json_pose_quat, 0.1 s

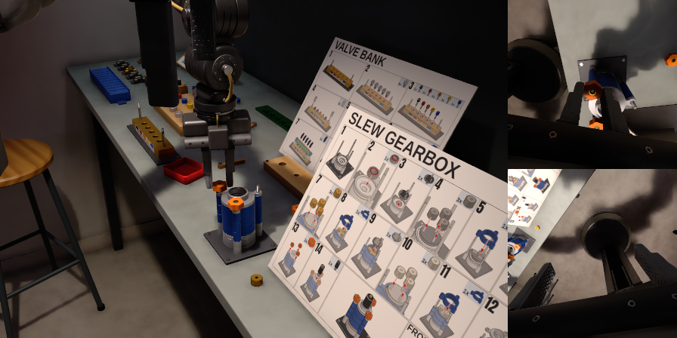R 366 -19 444, 0 0 -100, -25 -97 0, 110. L 392 388 120, 0 0 -100, 100 5 0, 25. Camera 385 -447 567, 7 89 -46, 100 -9 -1
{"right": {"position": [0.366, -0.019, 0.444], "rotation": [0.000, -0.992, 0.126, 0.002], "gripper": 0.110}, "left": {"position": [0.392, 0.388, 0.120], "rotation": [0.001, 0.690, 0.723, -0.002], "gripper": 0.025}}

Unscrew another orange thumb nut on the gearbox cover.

{"right": {"position": [0.367, -0.019, 0.444]}, "left": {"rotation": [0.002, 0.490, 0.872, 0.001], "gripper": 0.000}}
